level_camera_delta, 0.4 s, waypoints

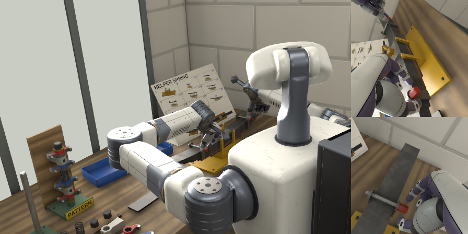R 272 669 1564, -24 95 20, 65 0 76, 19, tips 15 21 125, 16 68 126, 6 44 74, -10 40 66, -21 39 60. L 57 671 1315, -32 91 27, -65 0 -76, 17, tips 15 -23 124, 16 -67 126, 6 -44 74, -10 -40 66, -21 -39 60. Base. Camera 1598, -3 38 92, 100 9 0

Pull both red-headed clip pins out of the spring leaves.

R498509502500499499493t500507499i500496499m500500500r500500500l500500500 L496509503500500500493t500495499i500506498m500500499l499500499 B500500500
